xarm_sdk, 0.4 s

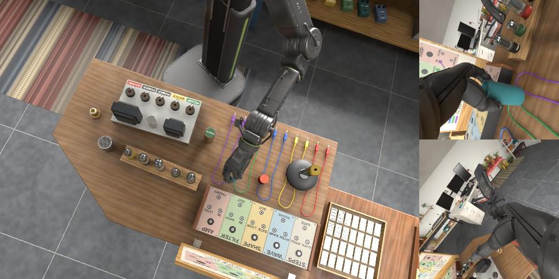R 563 -188 1291, 15 96 -24, 91 -23 -35, 81, tips 13 -10 103, 18 89 104, 3 90 105, -11 90 102, -24 88 86. L 405 563 919, 15 40 -91, -99 0 -17, 40, tips 13 -10 105, 20 -62 105, 6 -63 105, -8 -33 52, -17 -33 47. Base. Camera 600 570 1821, -23 -16 -96, -75 66 7
right.set_servo_cartesian([563.4, -187.9, 1290.5, -124.7, -64.5, 22.9])
right.set_gripper_position(850)
right.move_thumb(12.5, -10.4, 103.3)
right.move_index(17.8, 89.0, 104.3)
right.move_middle(3.3, 89.6, 105.3)
right.move_ring(-10.6, 89.9, 102.2)
right.move_little(-23.6, 87.9, 85.8)
left.set_servo_cartesian([404.7, 563.4, 918.7, -169.5, 23.0, -86.0])
left.set_gripper_position(418)
left.move_thumb(12.9, -10.2, 104.8)
left.move_index(20.2, -62.3, 105.2)
left.move_middle(5.5, -62.5, 105.4)
left.move_ring(-8.3, -33.4, 52.1)
left.move_little(-17.4, -32.8, 46.9)
base.move(0.0, 0.0, 0.0)

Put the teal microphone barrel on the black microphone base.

right.set_servo_cartesian([562.4, -187.8, 1290.9, -124.7, -64.6, 23.0])
left.set_servo_cartesian([341.1, 619.8, 992.4, -169.5, 23.0, -86.0])
left.set_gripper_position(260)
left.move_thumb(13.7, -29.0, 102.0)
left.move_index(19.1, -52.7, 103.3)
left.move_middle(5.2, -51.9, 102.3)
left.move_ring(-8.2, -33.4, 49.8)
left.move_little(-17.5, -33.3, 44.5)
base.move(-0.1, 0.0, 0.0)
